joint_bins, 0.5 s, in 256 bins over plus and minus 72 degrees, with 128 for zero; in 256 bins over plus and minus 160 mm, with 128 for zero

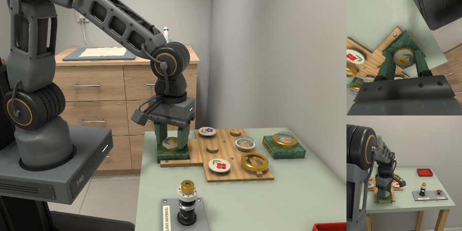R joints 6 10 115 1 55 101, 446 -42 46, 1 1 -100, -95 31 -1, 47. Torso joints 347. Base. Camera 542 -566 356, -16 89 -42, 98 17 0

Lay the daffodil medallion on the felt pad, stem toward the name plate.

128 128 128 128 128 128 168 128 128 128 128
